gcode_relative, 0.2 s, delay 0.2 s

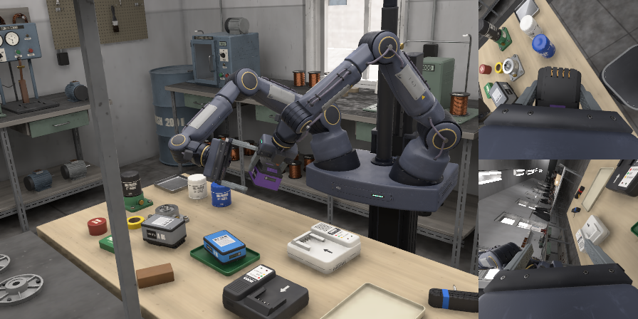R 569 -167 227, -12 98 -14, 42 -8 -91, 104. L 425 -211 164, -6 -57 -82, -68 63 -39, 75. Base. Camera 1547 565 676, -75 -58 -33, -60 80 -6

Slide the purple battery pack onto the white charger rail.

T1 G91 G1 X-2.6 Y1.9 Z3.8 A1.8 B1.6 C-0.5 S103.8
T2 G91 G1 X9.1 Y14.5 Z10.7 A-5.2 B-6.0 C-2.8 S64.9
